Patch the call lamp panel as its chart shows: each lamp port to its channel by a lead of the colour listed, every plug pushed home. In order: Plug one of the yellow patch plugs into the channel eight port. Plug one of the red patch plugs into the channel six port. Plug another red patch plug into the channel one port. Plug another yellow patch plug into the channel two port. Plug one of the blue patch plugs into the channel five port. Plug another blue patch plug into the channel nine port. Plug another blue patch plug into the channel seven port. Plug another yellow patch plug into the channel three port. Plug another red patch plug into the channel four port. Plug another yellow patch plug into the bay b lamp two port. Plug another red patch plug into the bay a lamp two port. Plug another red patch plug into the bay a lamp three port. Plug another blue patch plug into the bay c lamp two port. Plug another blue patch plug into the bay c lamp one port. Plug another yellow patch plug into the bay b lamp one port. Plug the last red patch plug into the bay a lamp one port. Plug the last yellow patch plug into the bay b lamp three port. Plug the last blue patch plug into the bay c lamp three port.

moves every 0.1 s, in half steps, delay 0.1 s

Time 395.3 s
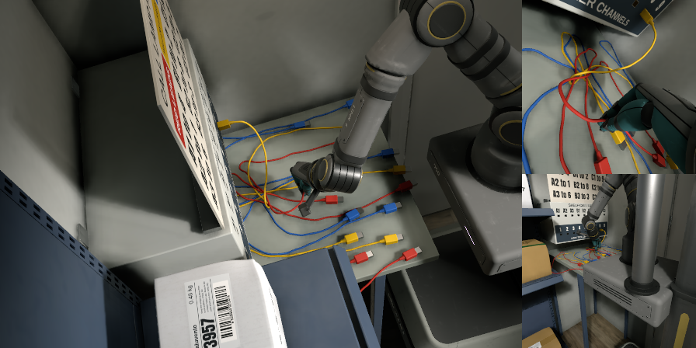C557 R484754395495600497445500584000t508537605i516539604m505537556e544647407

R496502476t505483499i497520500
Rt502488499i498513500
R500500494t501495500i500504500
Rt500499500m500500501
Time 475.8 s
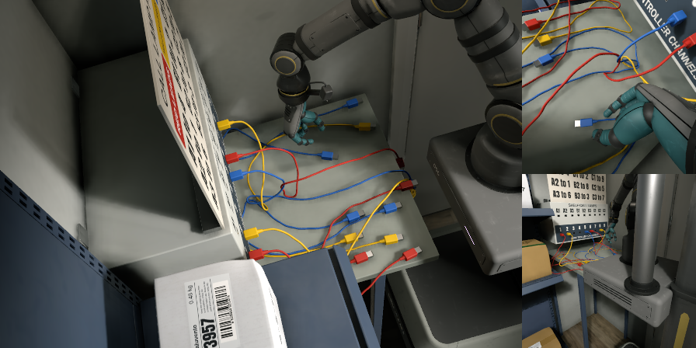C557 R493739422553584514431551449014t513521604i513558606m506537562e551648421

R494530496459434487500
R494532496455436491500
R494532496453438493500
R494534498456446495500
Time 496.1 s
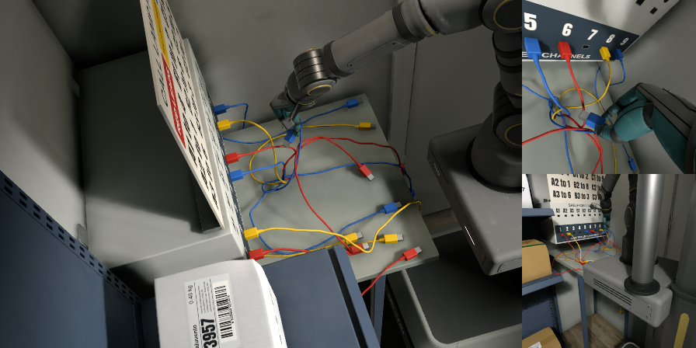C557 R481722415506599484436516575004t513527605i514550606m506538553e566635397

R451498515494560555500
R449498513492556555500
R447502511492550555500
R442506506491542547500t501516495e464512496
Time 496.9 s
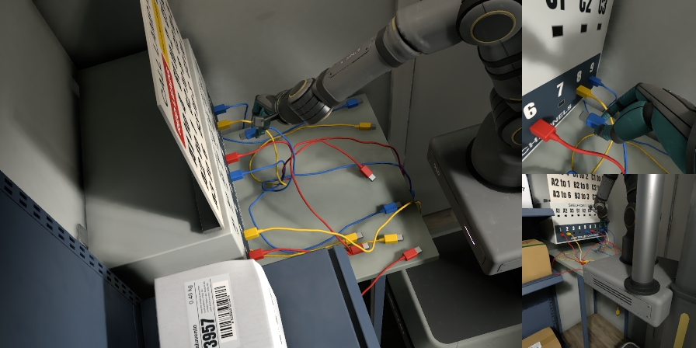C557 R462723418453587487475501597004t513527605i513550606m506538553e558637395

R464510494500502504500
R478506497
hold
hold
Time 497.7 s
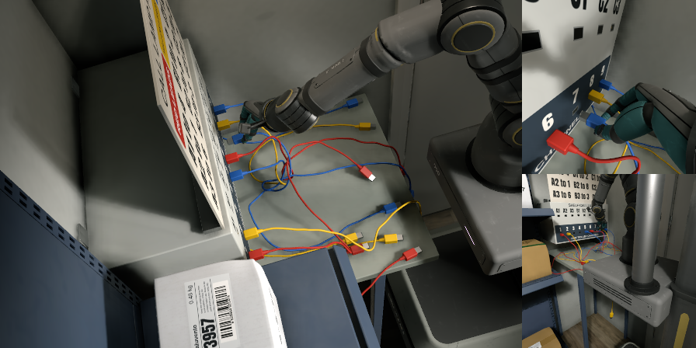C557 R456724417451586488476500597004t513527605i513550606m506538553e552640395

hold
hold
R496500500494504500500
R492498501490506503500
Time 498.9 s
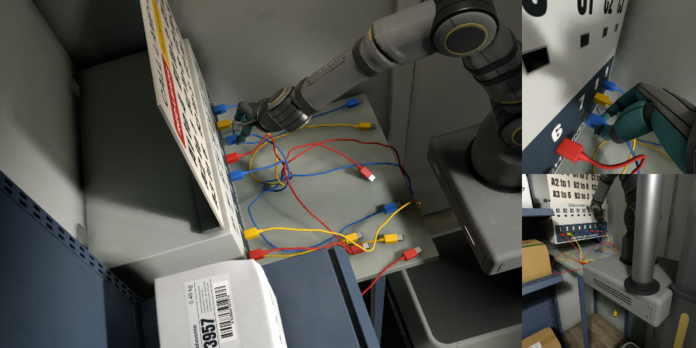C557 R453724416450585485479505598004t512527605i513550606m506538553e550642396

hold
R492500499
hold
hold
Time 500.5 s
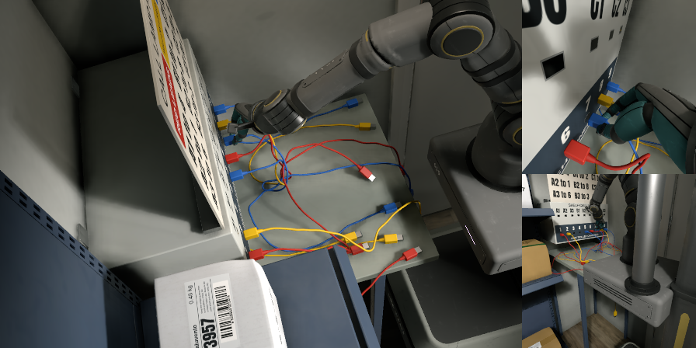C557 R451724415450585486480504598002t511530604i513551606m506538553e548643395

R477502483
R475502484
R475504488t509535480
R479502489
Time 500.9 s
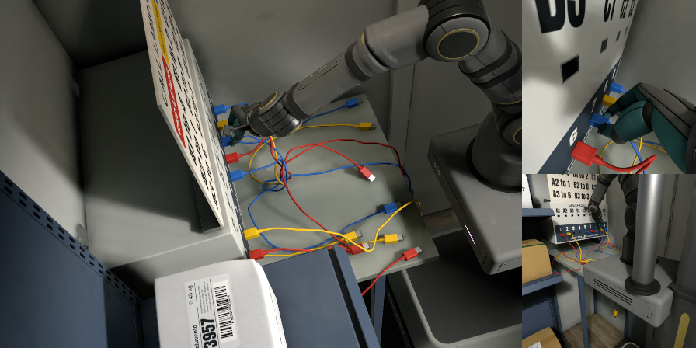C557 R450724415450585486481504598001t509531603i513552606m506538553e547644395

Rt509536478
hold
hold
hold
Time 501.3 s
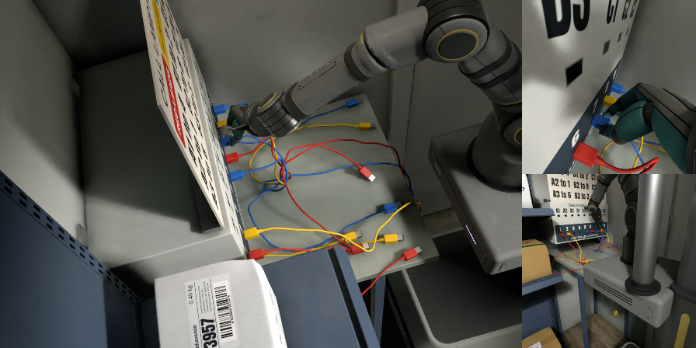C557 R449724415450585486481504598001t507531603i513552606m506538553e546644395

hold
hold
hold
hold
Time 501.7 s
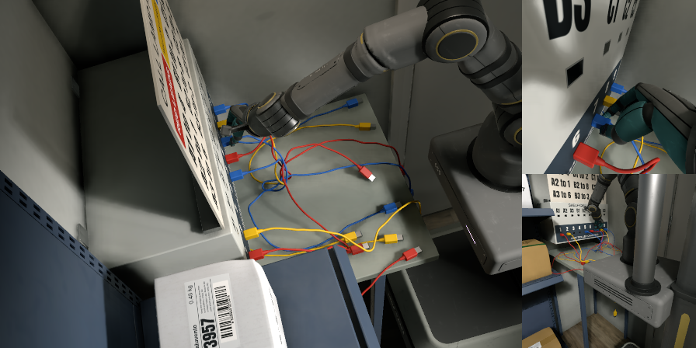C557 R449724414450585486481504598001t507531603i513552606m506538553e546644395

hold
R488502493t505520492i504477491
R490502495t501500500i500499500
R494502498t500499500i500501500
R500504504t501500500i499499500
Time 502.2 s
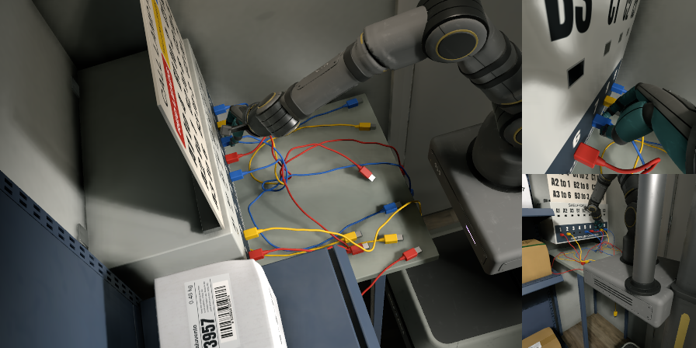C557 R449724414450585486480505598002t505531603i513554607m506538553e546644395

R509502509t501500500i500499499
R511500511t501500500
R509500509t501494500i500504499m500500501
R509496507t503491500i500507499m500499504
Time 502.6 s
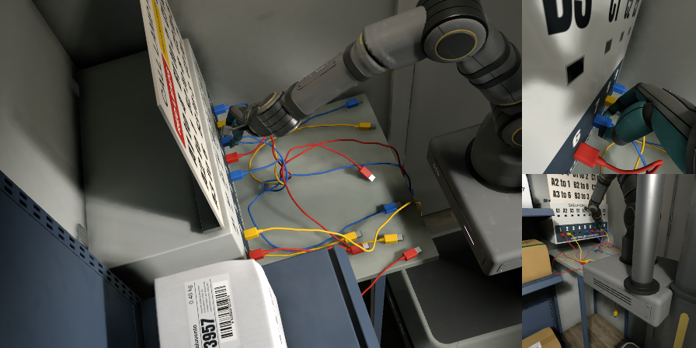C557 R449724415450585485479505598005t507528604i512555606m506538553e547644395

R512490507t505491500i500504499
R520480507t504495501i500501500m500499507
R535466508500498498500t502499501i500499500
R549456509502496494500t501501500i500499500m500500504
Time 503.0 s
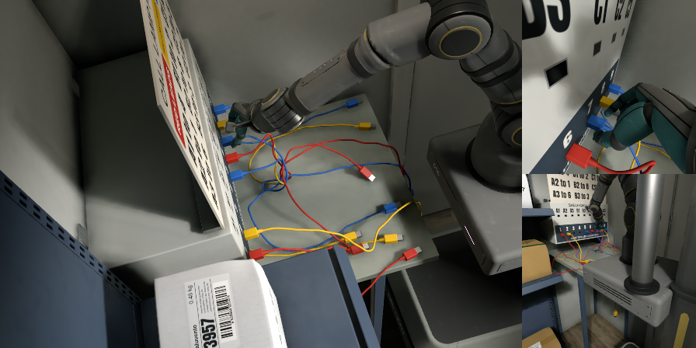C557 R451723416449585485479505598016t511519604i512560605m506536558e549642396

R561452508503488486500i500499500
R567456506502478476500t501501500i500499500
R568468500504464464500
R568480496505454456500
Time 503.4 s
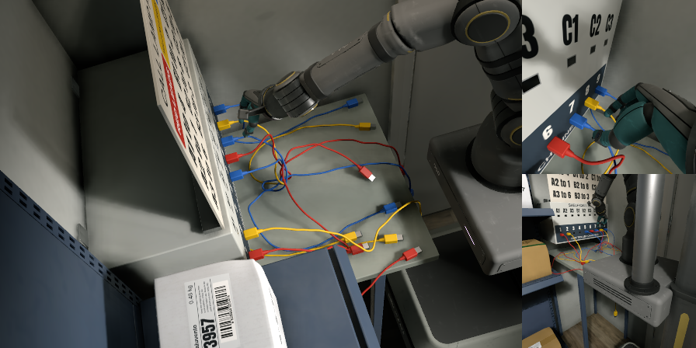C557 R459716417455588484475505597015t512520604i513559605m506536562e558637397

R567490490505444450500
R565496488503438448500
R565498486501434450500
R563500486497432452500
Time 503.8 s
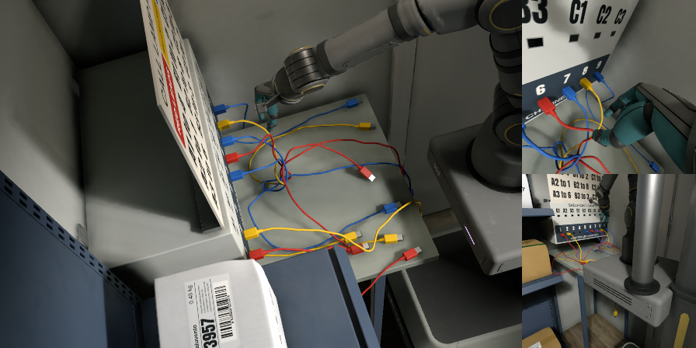C557 R471714416483596478452511587014t513520604i513558605m506536562e565635398

R563500482495430454500
R561502480493428456500
R558506474491426458500
R554510466488424463500
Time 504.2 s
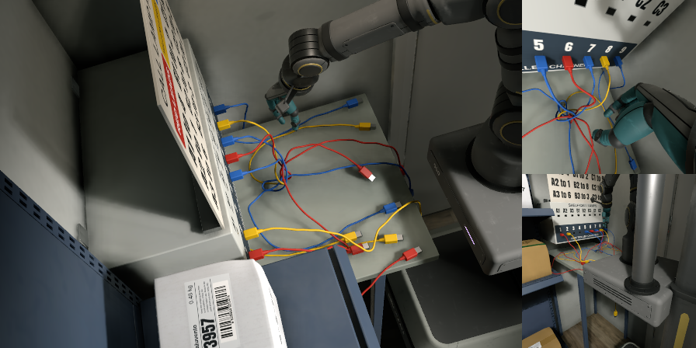C557 R482714413516596477429527565014t513521604i513558605m506536562e568634399

R547514459486424465500
R541518451484424469500
R536522444480424471500
R534524438478424475500
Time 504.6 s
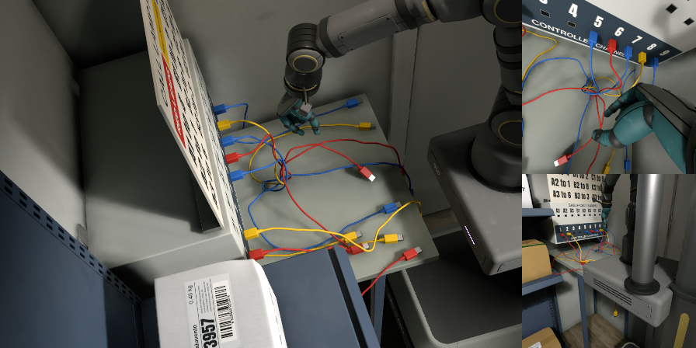C557 R491716407542589483416546530014t513521604i513558605m506536562e567634400

R534524436474424478500
R534524434473424482500
R534524436469424484500e473514522
R534524434467424486500
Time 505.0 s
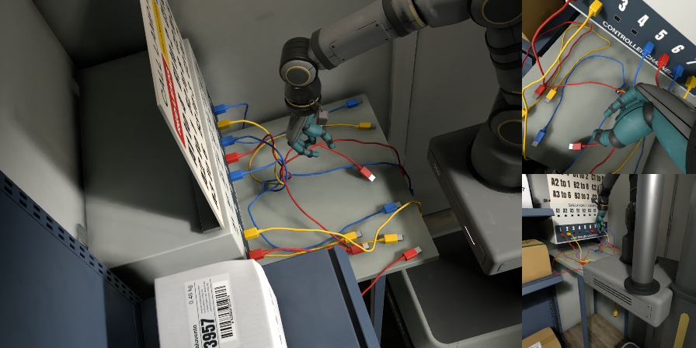C557 R497720398558581494419557489014t513521604i513558605m506536562e563636402

R536524436465426490500
R536524436461426492500
R538524435460428497500
R538522437456430499500
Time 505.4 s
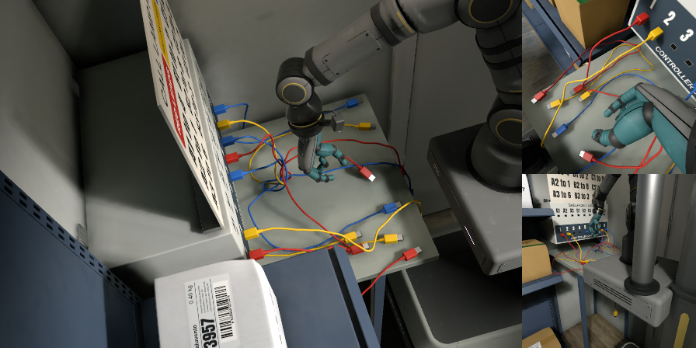C557 R503723388563577505435556449014t513521604i513558605m506536562e559638405

R538522437454432501500
R538524439452434503500
R538528443450436507500
R537536450449438509500
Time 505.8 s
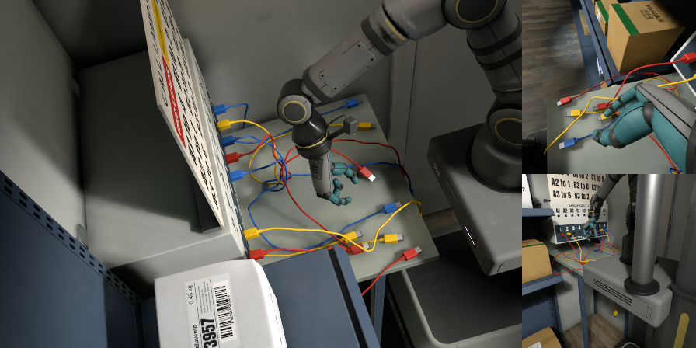C557 R509727378561579510461540417014t513521604i513558605m506536562e554641408

R535548458449442511500
R534560466451450511500
R532568474460460509500
R529570482470472508500
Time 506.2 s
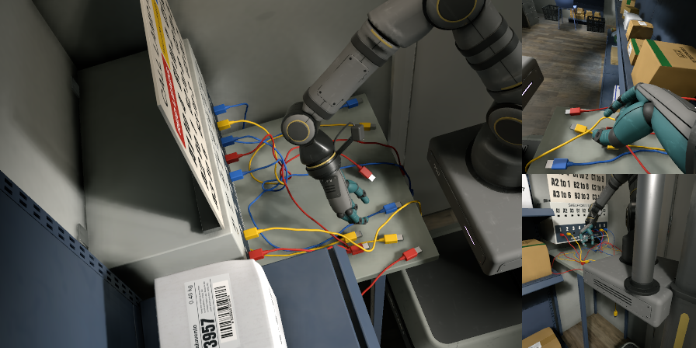C557 R514734371553584506490514401014t513521604i513558605m506536562e549646413

R523560488482484505500
R515546491
R510528495
R504514498
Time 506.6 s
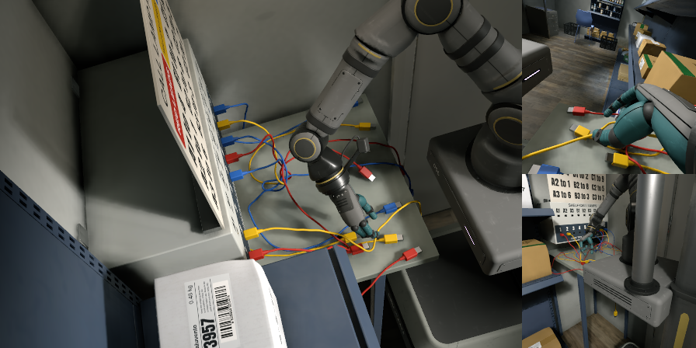C557 R518744368550586501502500400014t513521604i513558605m506536562e543652418

hold
hold
hold
R516500499
R534502498
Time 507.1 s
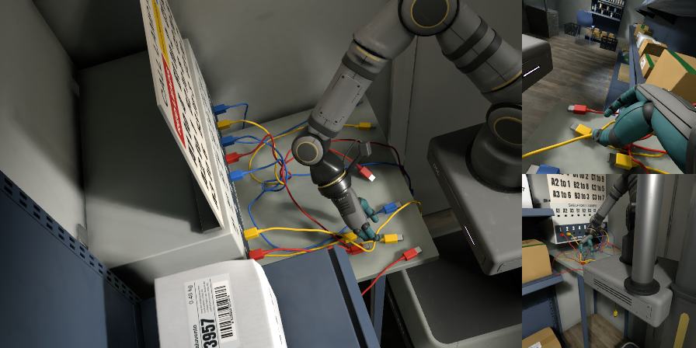C557 R519746368550587501502500400014t513521604i513558605m506536562e543653418

R556506498
R566510498
R564522498
R552536499
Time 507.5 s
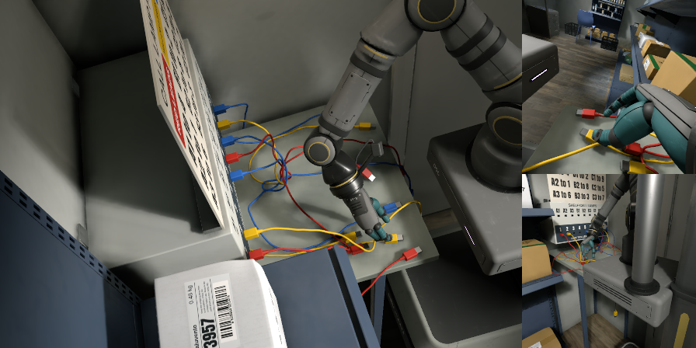C557 R526747367550587501502500400014t513521604i513558605m506536562e546650418

R532546500
R514550503
R498546502
R486540503
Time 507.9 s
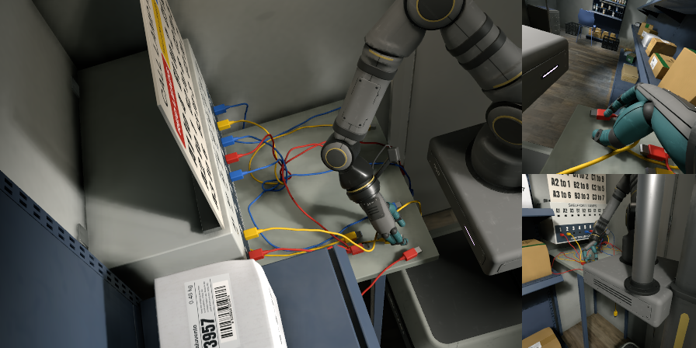C557 R532753367550587501502500400014t513521604i513558605m506536562e545652420

R476528502
R466518500
R460508499
R460504499
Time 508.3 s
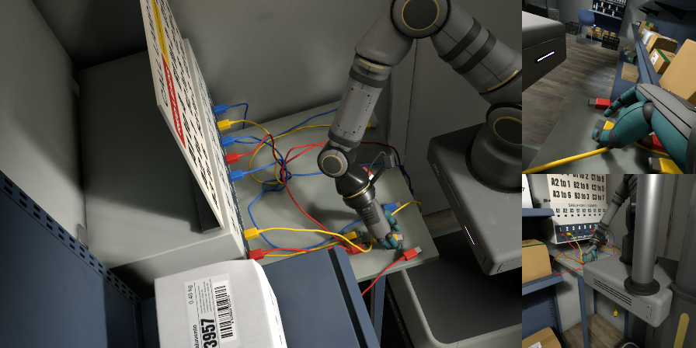C557 R529758367550587501502500400014t513521604i513558605m506536562e540657421

R468502500
R478502499
hold
hold
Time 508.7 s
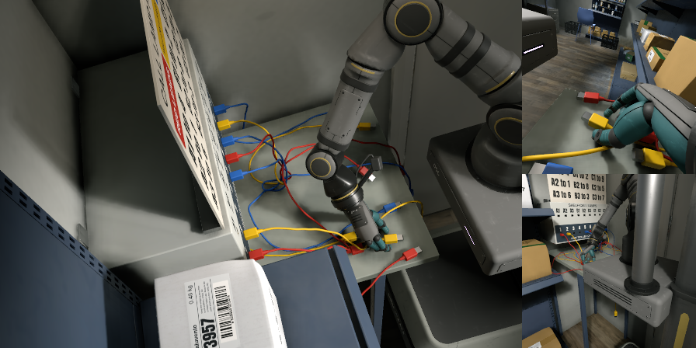C557 R524759367550587501502500400014t513521604i513558605m506536562e538659420

hold
hold
hold
hold
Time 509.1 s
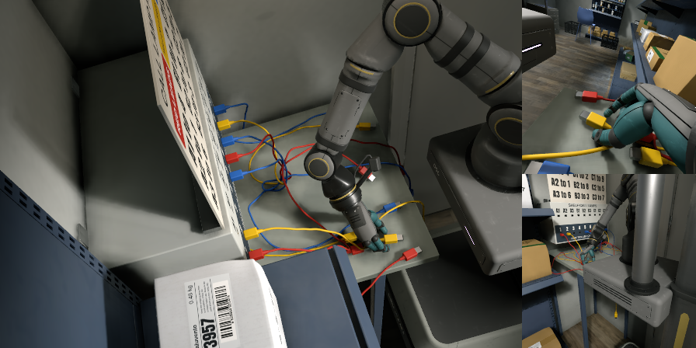C557 R523759367550587501502500400014t513521604i513558605m506536562e538659420

hold
hold
hold
hold
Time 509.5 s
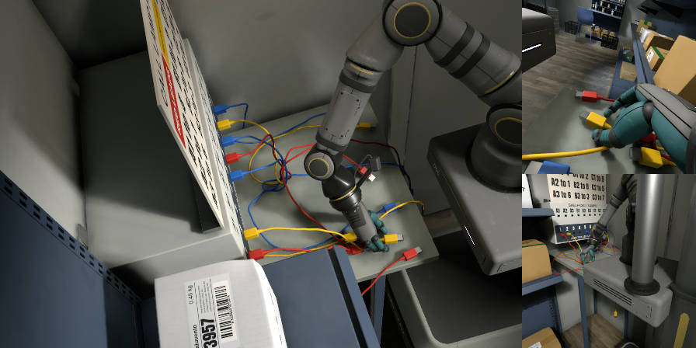C557 R523759367550587501502500400014t513521604i513558605m506536562e538659420

hold
Ri500499500
R500500502500498500500t500505500i500495500
hold
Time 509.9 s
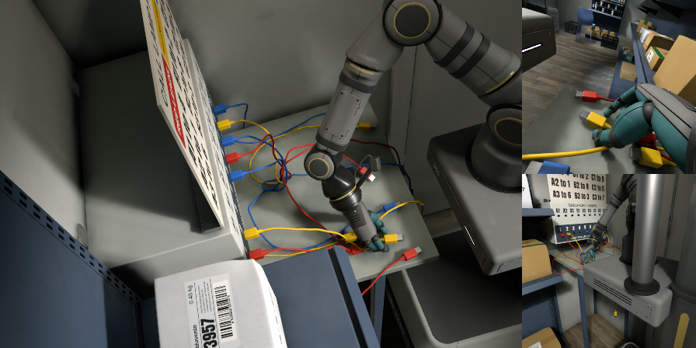C557 R523759367550587501502500400014t513520604i513558605m506536562e538659420

Rt500505500i500495500
R500500500t500504500i501495500
Rt500504500i501495500
Rt500501500i500499500
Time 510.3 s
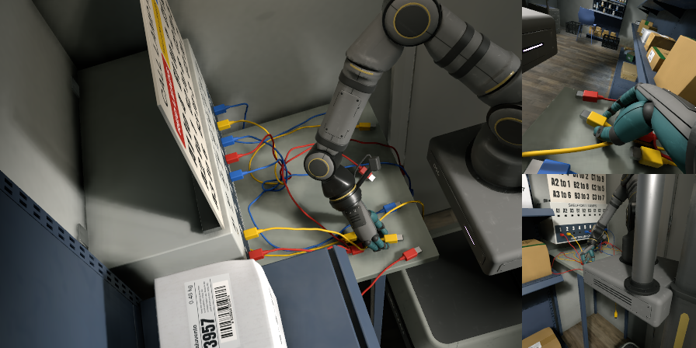C557 R523759367550587502503500400006t513526605i513553606m506536562e538659420

Rt500506498i501493498
Rt501512497i502487496m500500498
Rt501515495i502484494m500500497
Ri502485495
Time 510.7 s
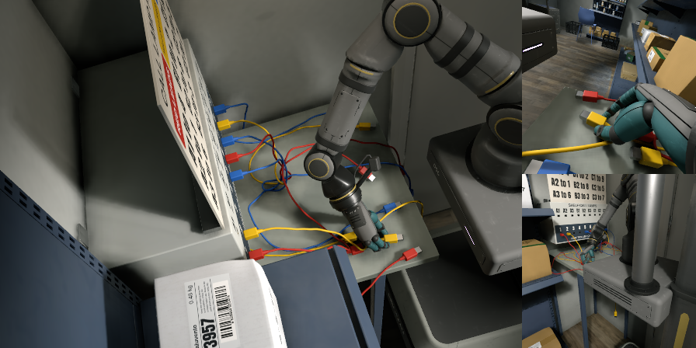C557 R523759367550587502503500400004t513527604i513551606m506536561e538659420

Rm500500497
hold
Rm500500497
hold
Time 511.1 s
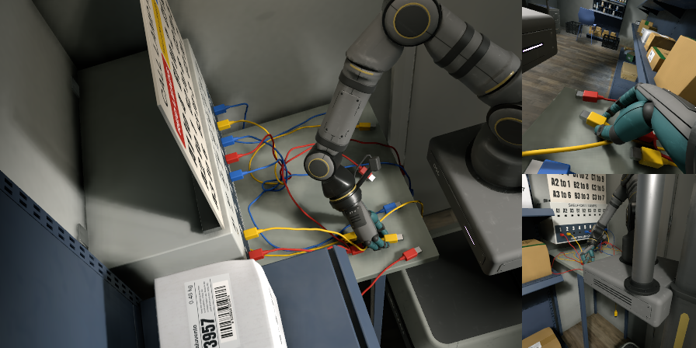C557 R523759367550587502503500400004t513527604i513550606m506537558e538659420

hold
R500496500m500500498
R500488500
R498474500504504500500
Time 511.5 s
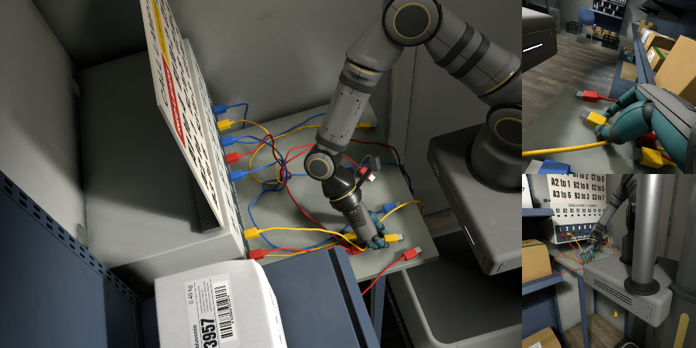C557 R523759367550587502503500400004t513527604i513550606m506537555e538659420

R494462500508508497500m500501498
R490452503520518495500
R484448503532530492500
R480448505541542489500
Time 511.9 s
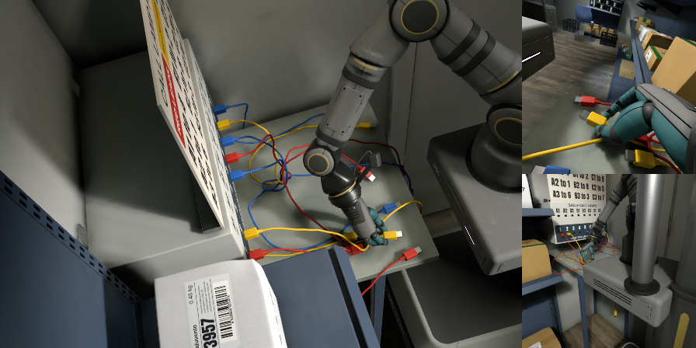C557 R523754367551586503499504400004t513527604i513550606m506538553e540655418

R474450506547552489500
R470452508551558491500
R470454508552562493500
R468454508550566495500
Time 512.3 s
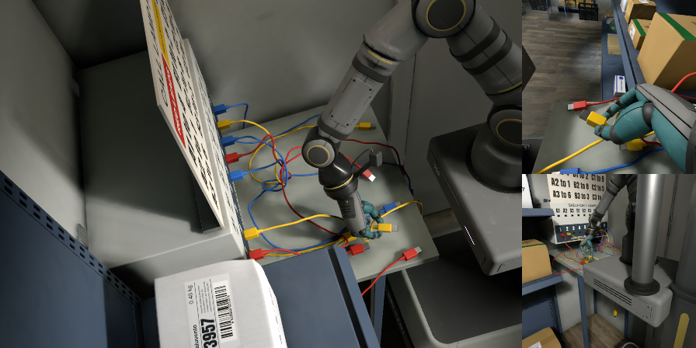C557 R520746369557581510476528407004t513527604i513550606m506538553e547646410

R467456510548568497500
R465458510546570501500
R463460512544572503500
R461462513541574507500
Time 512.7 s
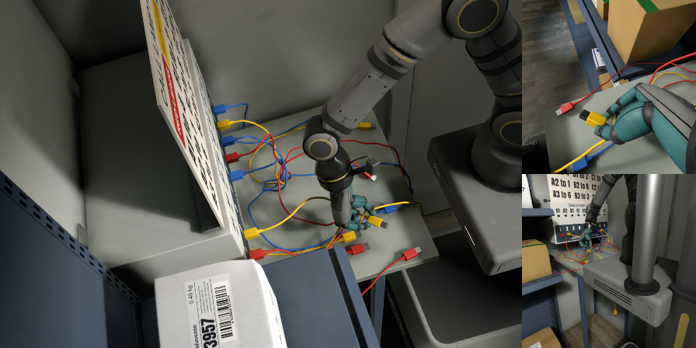C557 R515740370563577509447551432004t513527604i513551606m506538553e554640402

R459464513537574510500
R457464515535576512500
R457466515533576516500
R457466515529576518500
